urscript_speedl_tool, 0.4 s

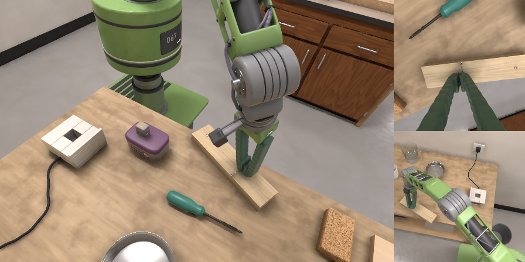R 165 517 324, 17 98 13, -62 0 78, 0. Camera 1471, 5 76 64, 100 -6 0

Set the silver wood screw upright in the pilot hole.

speedl(in_tool([0.010, 0.000, -0.002, 0.00, 0.00, 0.00]), a=5)
rq_move(255)
